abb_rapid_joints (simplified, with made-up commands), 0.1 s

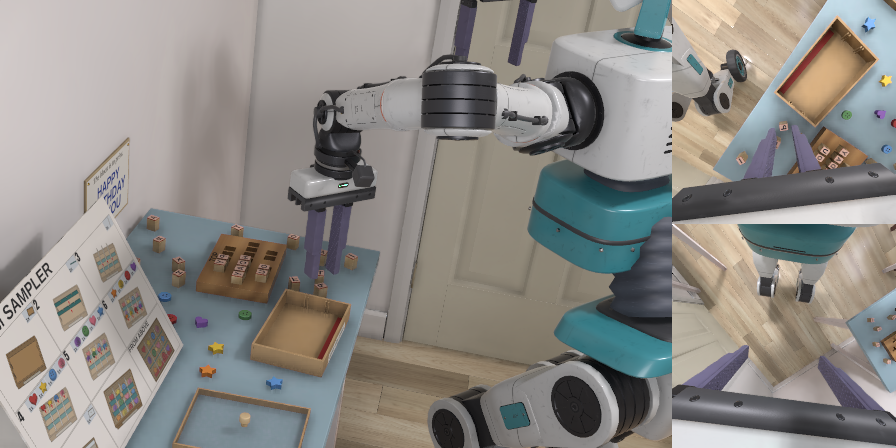R joints 123 9 -89 88 -57 97 -99, 372 20 294, 0 0 -100, 0 100 0, 128. L joints 51 121 -71 133 94 -66 13, 214 469 55, 0 1 -100, 3 100 1, 29. Torso joints 208. Base. Camera -838 1317 817, 69 -57 -45, -58 -80 12
T_ROB_R: MoveAbsJ [123.2,9.1,-89.4,87.9,-57.2,96.6,-99.0], v10, fine, tool0;
T_ROB_R: g_MoveTo 128.0;
T_ROB_L: MoveAbsJ [50.8,121.1,-70.6,133.0,93.9,-66.0,12.8], v10, fine, tool0;
T_ROB_L: g_MoveTo 28.8;
Set_torso [207.9];
Set_base [0.0,0.0,0.0];

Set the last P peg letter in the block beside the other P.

T_ROB_R: MoveAbsJ [123.3,9.1,-89.4,88.0,-57.2,96.5,-99.0], v10, fine, tool0;
T_ROB_L: MoveAbsJ [50.0,120.2,-71.9,132.6,92.4,-64.5,13.2], v80, fine, tool0;
Set_base [-0.1,-0.1,0.0];
